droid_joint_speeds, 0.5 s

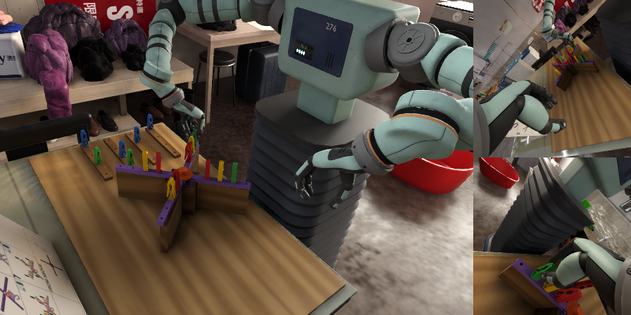R joints 59 62 -79 105 139 -77 -74, 324 -184 163, -2 5 -100, -71 70 5, 4, tips 12 27 104, 14 51 105, 6 38 53. L joints 38 87 -33 103 142 -78 -28, 417 336 340, 0 -1 -100, -34 94 -1, 31, tips 12 -18 104, 18 -61 105, 4 -62 105. Torso joints 359. Base. Camera 831 577 703, -56 -62 -55, -78 62 9

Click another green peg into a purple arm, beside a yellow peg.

[0.00, 0.00, 0.00, 0.01, 0.00, 0.01, 0.01, 0.89, -0.007, -0.053, 0.020, -0.007, 0.053, 0.023, 0.000, 0.000, 0.000, 0.00, 0.00, 0.00, 0.00, 0.00, 0.00, 0.00, 0.62, 0.000, 0.000, 0.000, 0.000, 0.000, 0.000, 0.000, 0.000, 0.000, 0.000, 0.000, 0.000, 0.000]
